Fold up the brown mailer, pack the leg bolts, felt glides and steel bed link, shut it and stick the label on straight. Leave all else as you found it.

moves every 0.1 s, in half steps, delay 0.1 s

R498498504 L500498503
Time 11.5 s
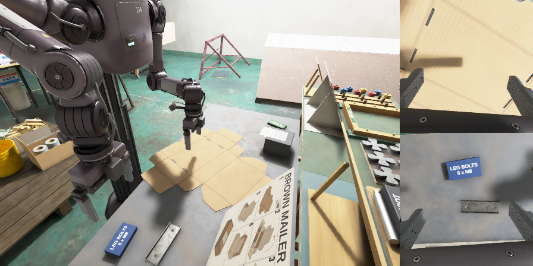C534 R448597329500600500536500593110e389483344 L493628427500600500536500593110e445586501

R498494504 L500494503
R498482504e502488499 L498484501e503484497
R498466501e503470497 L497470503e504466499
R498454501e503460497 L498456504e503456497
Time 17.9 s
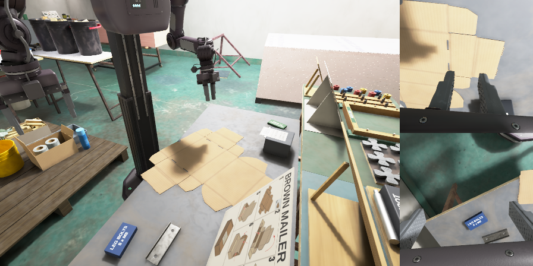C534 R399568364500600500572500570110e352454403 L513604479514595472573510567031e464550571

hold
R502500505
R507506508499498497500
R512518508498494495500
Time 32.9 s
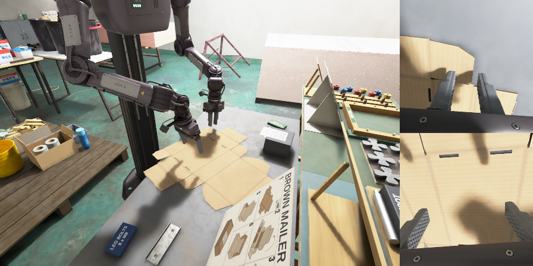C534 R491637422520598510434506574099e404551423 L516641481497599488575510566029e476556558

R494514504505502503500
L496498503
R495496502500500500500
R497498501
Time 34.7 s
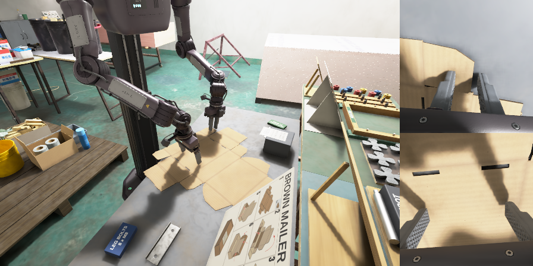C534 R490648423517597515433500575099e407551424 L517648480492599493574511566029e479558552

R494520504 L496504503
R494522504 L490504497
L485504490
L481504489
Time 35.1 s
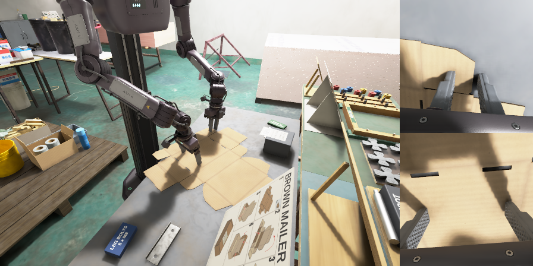C534 R490648423517597515433500575099e408551424 L517648480493600493574510566029e480558551

L482502487
L485494490498500504500
L487484491495500506500
R496522505 L487472489490500511500
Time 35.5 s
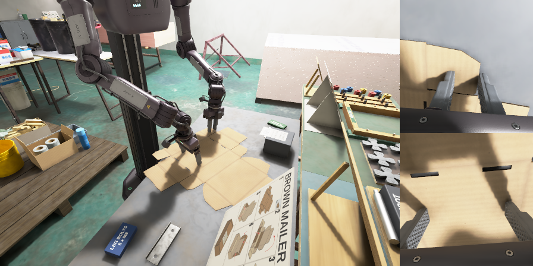C534 R490648423516598515433500575099e408551424 L515648479493600493574510567030e478558551

L486468488487502514500
L481466484482502514500
L478464480479502510500
L473466478482500500500
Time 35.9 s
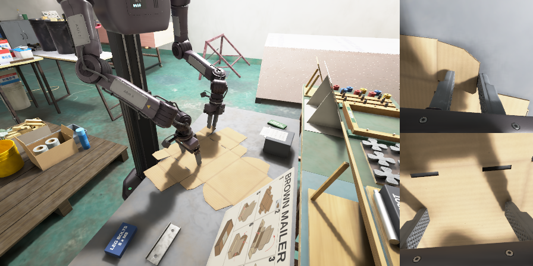C534 R490648423516598514433500575099e408551424 L514640478485598484573522565030e471558548

L471468477488500492500
L472472475495500484500
L473476473498498481495
L471484472499498479500
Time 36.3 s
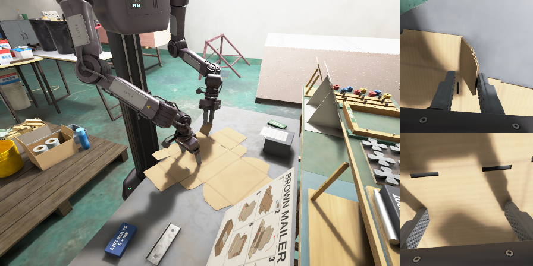C534 R490648423517597515433500575099e408551424 L507633472495597477575519564029e469556557

L471490472498498481489
L471498477
L471504477496500498487
L472512475495502502500
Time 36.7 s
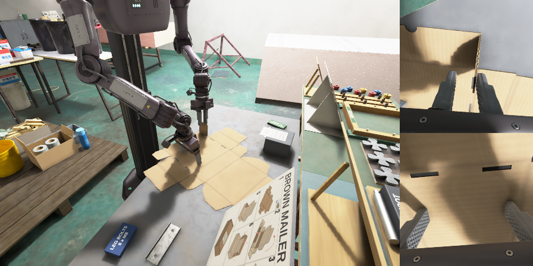C534 R490648423517598515433500574099e408551424 L502632467504597476576513564016e475555562

L474520476496502505503
L477528478496500505500
L482532482496500505505
L487534489
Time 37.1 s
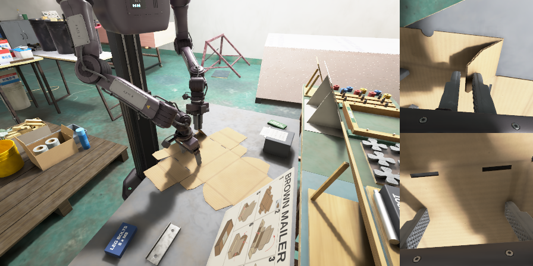C534 R490648423517597515433500574099e408551424 L496638462501596473576517563021e475556559

L494534495499502502500
L498532499
L498528499499500502500
L504520502
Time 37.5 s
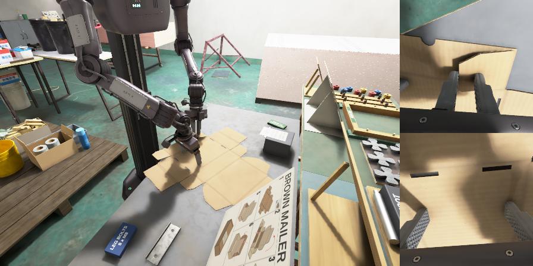C534 R490648423517597515433500575099e408551424 L494644460499596472576519562021e476557556

L504504502500500500497
L504478502501500498500
L506452505503500499495
L516442512504498497500
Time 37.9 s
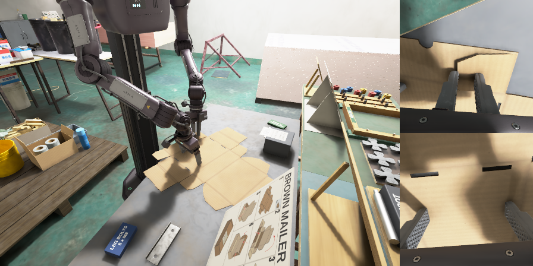C534 R490648423517597515433500575099e408551424 L495642461500596472576518562021e475556558

L528448525504498495508
L536464531505498494500
L540476533504498493500
L537468529498498486500
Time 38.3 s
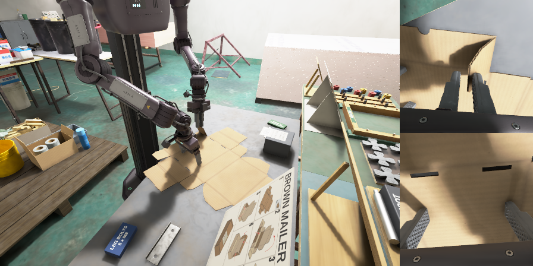C534 R490648423517597515433500575099e408551424 L501632466504597475576513564016e475554563

R496516505 L532460520493498479507
R496484503 L553474492495498484500
R499444502 L577494466
R502412496 L584504452502500501500
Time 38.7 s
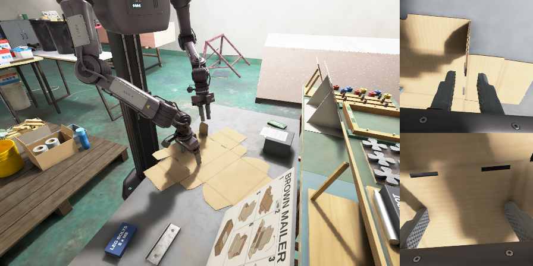C534 R490645423516598515433500575099e406551424 L512626468515595472576507565028e481554565

R497410496501502498496 L579512452505500504500
R493430496501510498500 L577524451507500508500
R487454498500522500484 L577532451510500512500
R478474494503542499500 L577536448511500514500
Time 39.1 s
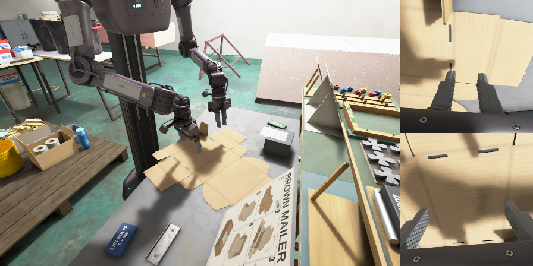C534 R489628422519597514438501578091e400551423 L530631456510597476576508565028e486559543

R472486489504560497488e445516531 L574538449513500515500
R470496488503564495500 L568534453512500512500
R470500489502558496488 L563530458510500512500
R470500489502560496500 L542522474507500508500e550462420
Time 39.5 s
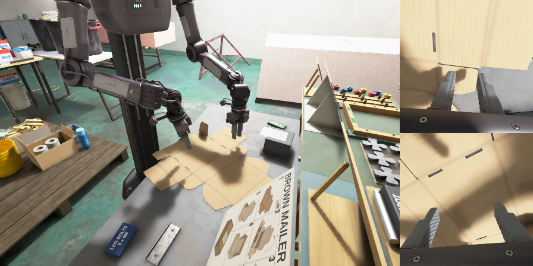C534 R484626419525597506477500597065e388554430 L547639445500599485575510566028e501553519

R466502488503568495486 L513508491
R463502484503574495500
R462504481504576497490
R469506476504570497500 L498498504500500500500
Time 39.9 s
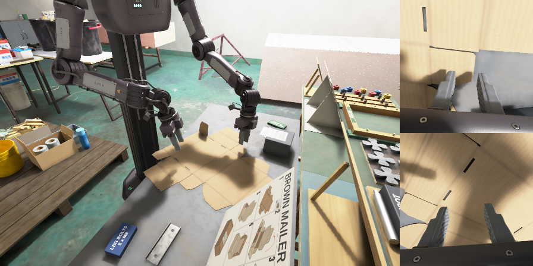C534 R477626416528596494529497596039e377555438 L550641442497599488575510566028e502551515

R477510473504560497495 L502500501
R488512470504548500500
R495514469505536503500
R505516462507524504500
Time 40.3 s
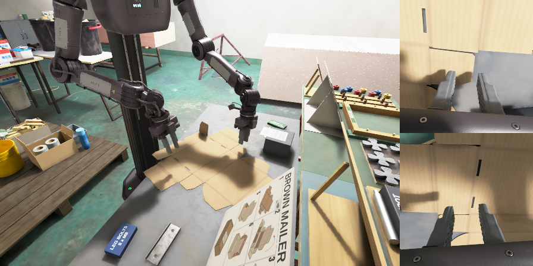C534 R473628409525596486566494574031e377556442 L551641442497599488575511566028e503551514

R511520459509514504500
R523526444510506507500
R536536426513500511500
R543538421515498510500
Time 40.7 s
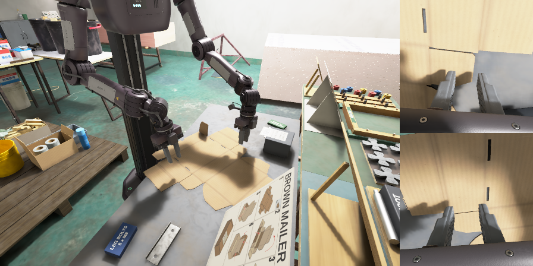C534 R476634398519598491574492567031e393557439 L550641442497599488575511566028e503551514

R542536423515500510500
R529526445512500508500e593470452
R511508478
hold
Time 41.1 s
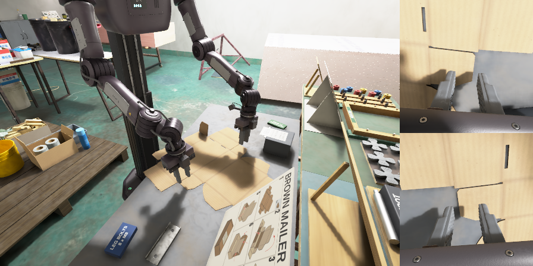C534 R485641383512599502574490566031e411552429 L551641442497599488575511566028e503551515

hold
R496500503500500500500
hold
hold
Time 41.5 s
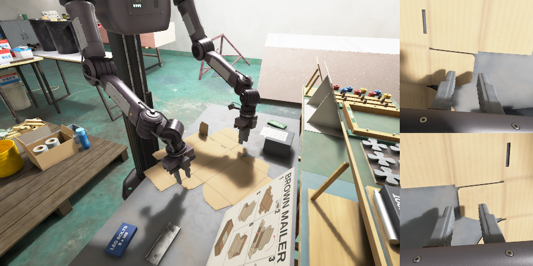C534 R484641383512599502574490567031e411552429 L550641443497599488575511566028e503551515

hold
hold
R496496505 L496496505
hold
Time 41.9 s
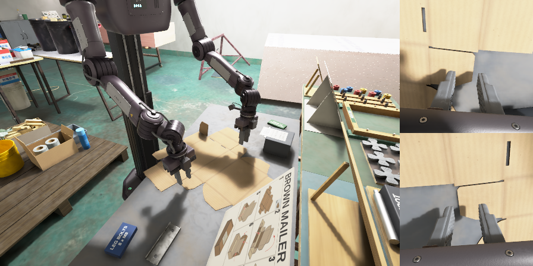C534 R485641383512599502574490567031e411552430 L551641442497599488575511566028e502551515

hold
hold
hold
R499462502 L499460502
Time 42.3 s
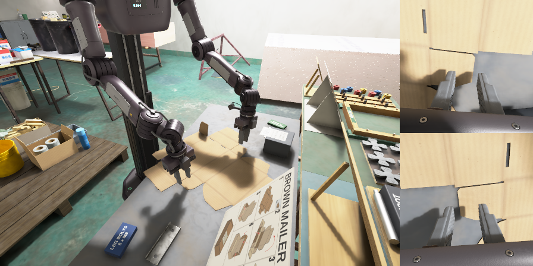C534 R484641383512599502574490567031e411552430 L551641442497599488575511566028e502551515

R498428504 L496426503500502500505
R489424513498500499500 L490426502499508497500
R480438523496500498500 L482442500497518496516
R462464541495500496500 L468464498497536492500
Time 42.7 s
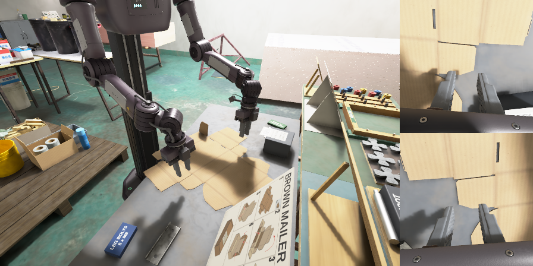C534 R483628385513599500574490567031e406556436 L549628442498599487578510562029e497554518

R446488560493500492500 L455484496496552489518
R435498568491500491500 L451494496495558488500
R433500572489500490500 L449496495495560488510
R433500574489500490500 L449498495495560487500
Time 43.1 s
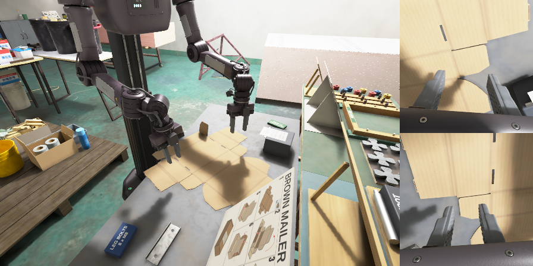C534 R471625397519598494573490567031e386558449 L540624441500599484596504528062e496556524

R435500573491500491500 L452498494494558486510
R437500574491500491500 L450498493495558488500
R439504570490498493500 L450498493495560488510
R449520559498498499500 L451498491493560488500
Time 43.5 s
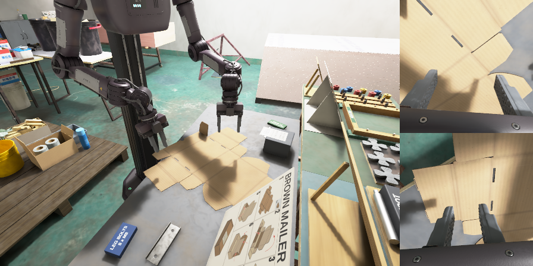C534 R457625414525596487573490568031e360551452 L529624439502598480598494482082e498556530

R463542544508500506500 L452498494495558488511
R480570523521500517500 L450500493495560488500
R494582508526500524500 L451506496495558491505
R503552504519500516500 L459524502501544498500
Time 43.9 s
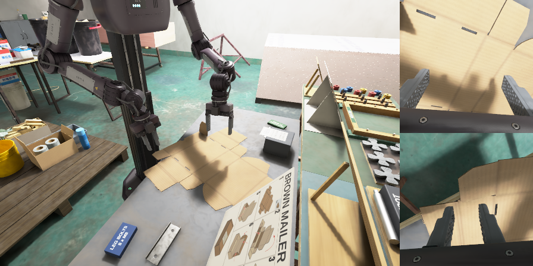C534 R450636421518598496573490567031e366554455 L518624438501597475579484441101e503554534

R501516503508500506500 L469544509505530507500
R496500503 L475570519511516519500
L481582524515504523500
L489552517512500517500
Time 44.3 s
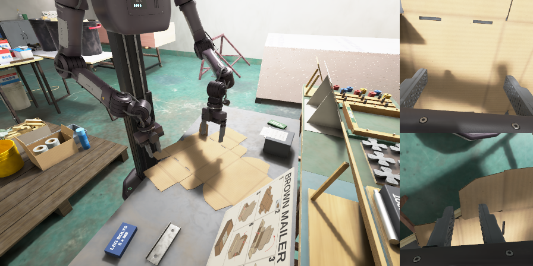C534 R451641421512599502574490567031e370555456 L512637440488598482567494426101e504553527

L496514507
L501500503
hold
R499502502 L498500504
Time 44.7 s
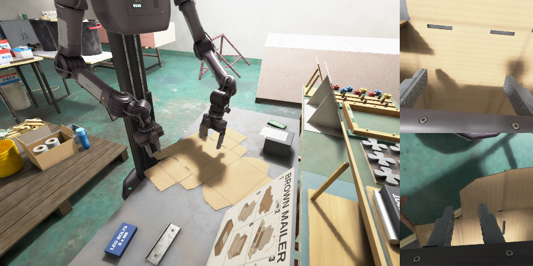C534 R451641421512599502574490567031e370555456 L511641441483597485567500426101e504553525

R499520502505500504500 L497516505
R500538500511500510500 L497530505
R502536501 L498530504
R501526503 L499524502
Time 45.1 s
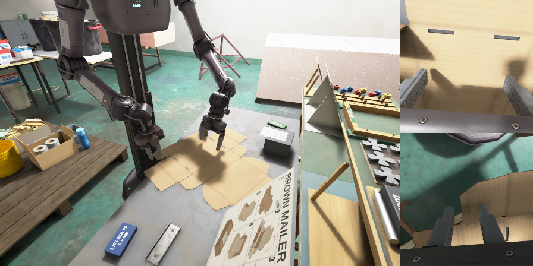C534 R451647421508599507574490566031e375557455 L511647442483597485567500426101e504553524

R498514504 L498520504
R498502504500500500500 L495518506
R505500507506500496500 L495520506
R512500512511500492500
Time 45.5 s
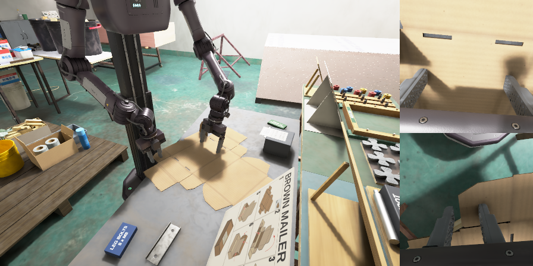C534 R451649422509599507574489566031e376557454 L511648442483597485567500426101e504552522

R514498512506500492500
R509496509501500498500
R510490507496498503497 L495520506
R509482509495498506500
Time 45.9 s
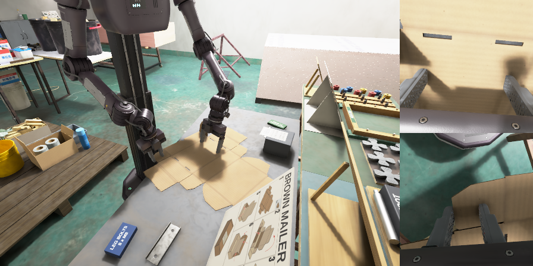C534 R452648423511599510574485566032e377557455 L511648442483597485567500426101e504552522

R511474510501500498500
R513468511508500488500e505502522
R500510500498500504500e500500491 L502500501500500500500
R497526496494500508500
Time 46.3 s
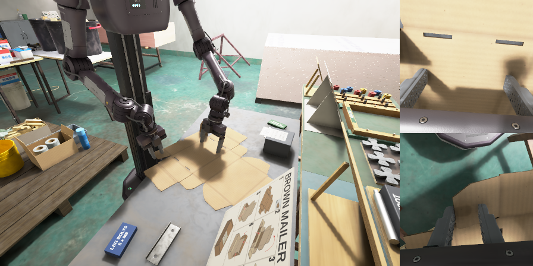C534 R453644423512599510574484565029e377557456 L511648442484598485567500426101e504553522

hold
hold
hold
L498510504499502502500
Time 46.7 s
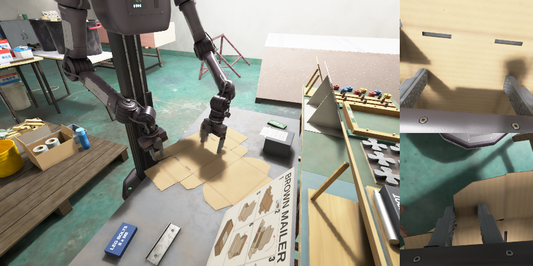C534 R453647423508599508574488566029e376557455 L512648442484598485567500426100e504553523

R501498503 L501516503
R505496504502500496500 L501518503500502500500
R508492506505500494500
R512482508507500490500
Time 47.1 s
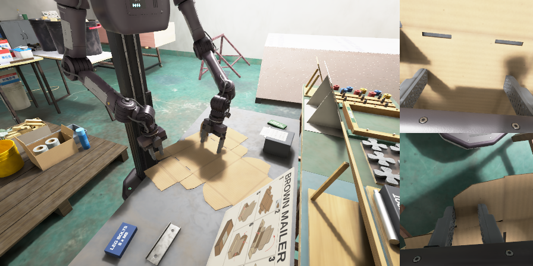C534 R453646423511599510574486566030e377557456 L512648442483597485567500426101e504552522

R513474511508500488500
R515468514505500485500
R519470516503500484500
R514482512501500489500
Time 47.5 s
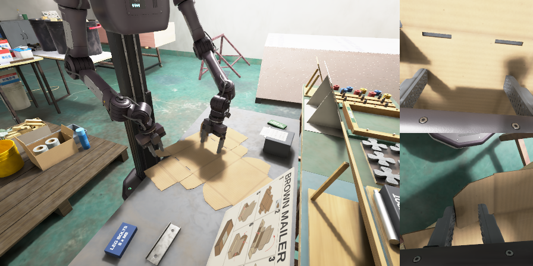C534 R454640425519597513573477565029e376557462 L512648442483597485567500425101e504552522

R506494505500500496500
R504498502
hold
hold
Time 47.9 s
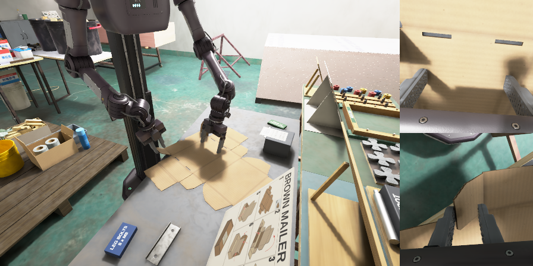C534 R455639426522597513572475565029e376557463 L512648442483597485567500425101e504552522

hold
R511486510495500497500
R522474518489500495500
R526472524485500499500
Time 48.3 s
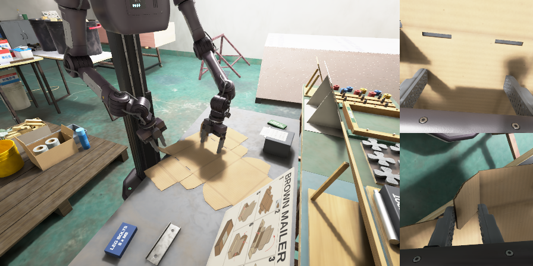C534 R458636428524597509571476566029e373556463 L512648442483597485567500425101e504552522

R530476526481502502495
R531484527479502501500
R531492524481502502489
R528500525489502499500
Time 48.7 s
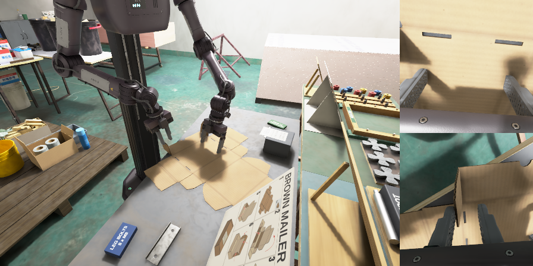C534 R464632434523597494573487568029e367554454 L512648442483597485567500425101e504552522

R528506525497500496487
R528514525503498495500
R527520522504498495500
R524526519504500495500
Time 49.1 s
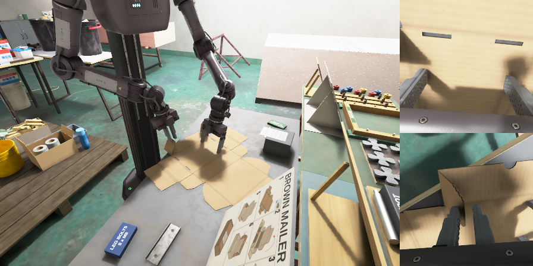C534 R470635439526597495572485568016e371555453 L512648442483597485567500425101e504552522

R521532517504500495504
R513534511
R508534506501498498506
R503532504
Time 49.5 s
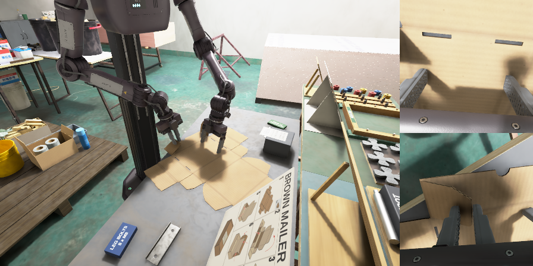C534 R473642442528596497571482568022e375557453 L512648442483597485567500425101e504552522

R500530500
R499518497
R499504497500502500496 L500518504500502500500
R497478496
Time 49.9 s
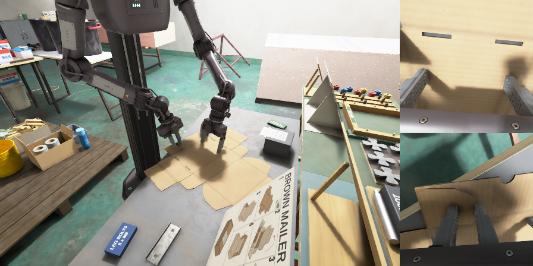C534 R473646442528596497571481568022e376557453 L512648442483597485567500425101e504552522

R495452496499500502493
R486442487498500504500
R474448476497502505507
R467462468495502506500
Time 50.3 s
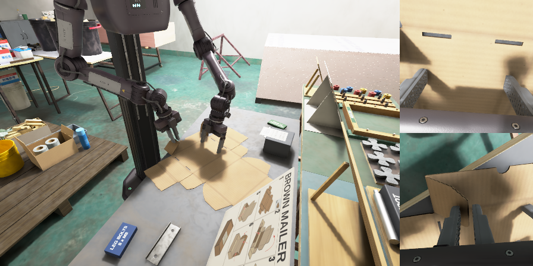C534 R470634439526596495572484567015e370555454 L512648442483597485567500425101e504552522

R463474466493502505500
R468470469484502501500
R477462469478502496512 L500512504
R501474445484502497500 L501482503
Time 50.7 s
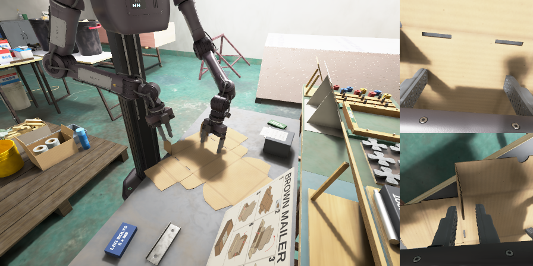C534 R463627432525595484573492568027e362551446 L512648442483597485567500425101e504552522

R526492419 L501446503500502500497
R536504413502500501500e554524513 L505432498497496501500
R534512417505500503500 L509448504499484502490
R537524416510500507500 L516464503499466502500
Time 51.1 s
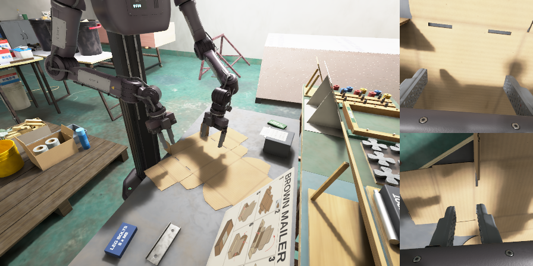C534 R470628413524596483574493567027e372555447 L513637441483597484570500429101e504553526

R539534417513500509503 L526474502499448502482
R542538418515500510500 L532484502501438503500
R541538420515500510500 L533492501500436504492
R541536422515498510500 L532494502498438504500
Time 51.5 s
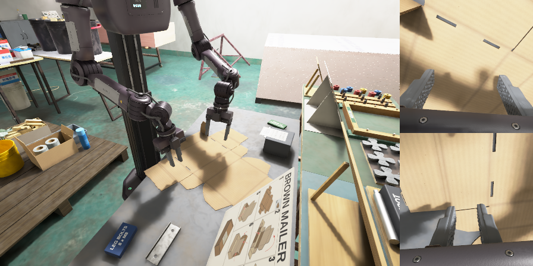C534 R479636394517598494574491566030e396558441 L520633442490597478594502466075e500555531

R537534429515498510500 L532494502499438502491
R520520459508500506500 L536494504499434502500
R503504488 L540494504501428503490
L541496507501430503500
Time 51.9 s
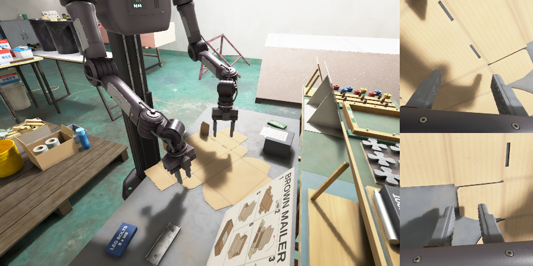C534 R485641384512599502574490566030e411553432 L529632442500597475598505517056e494557534

L542498505500436504492
L543504503504444506500
L542510501506456505493
L542516501506470505500
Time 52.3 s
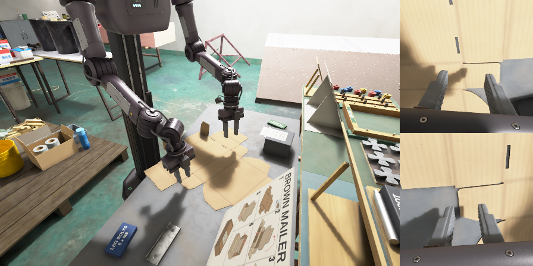C534 R484641384513599501574490566030e410553432 L538633443506598479582507557041e493557530

L542520501505480507490
L548530501510490512500
L555540501513498515500e555462416
L539528497508502511500e539468434
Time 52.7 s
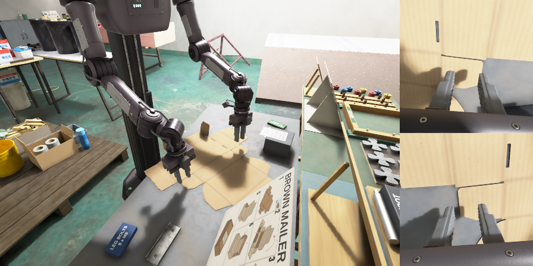C534 R484641384513599501574490566030e410553432 L549640442499599487575510565031e501552517

Le516484472
L498498504500500500500
hold
hold
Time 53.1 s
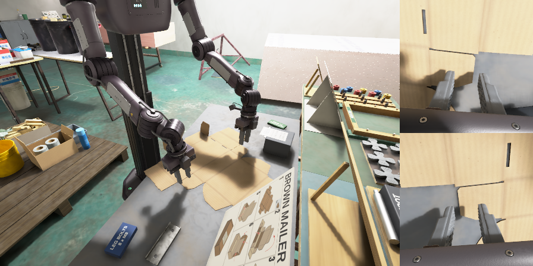C534 R484641384513599501574490566030e410553432 L551641442497599488575511565031e502551514

hold
R500500500
R500500500
hold
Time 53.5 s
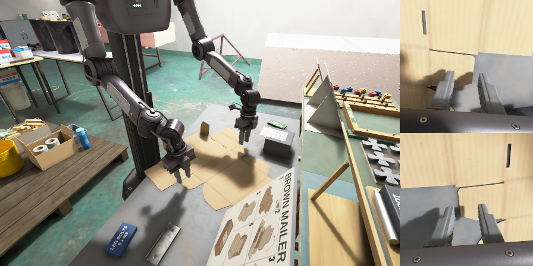C534 R484641384513599501574490566030e410553431 L551641442497599488575510565031e503551514

hold
R497520501506500505500 L497520501506500505500
R497540501511500510500 L497540501511500510500
R500538500508500506500 L501536498
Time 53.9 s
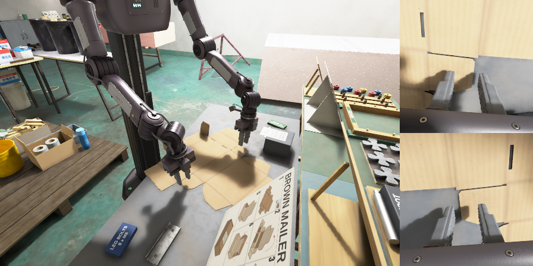C534 R484646384509599505575490566030e416550428 L551646442493599492575511565031e507546507

R501524503 L500524500
R502510510 L489508499
R510504516500500500500 L481506493
R513504520 L478506491
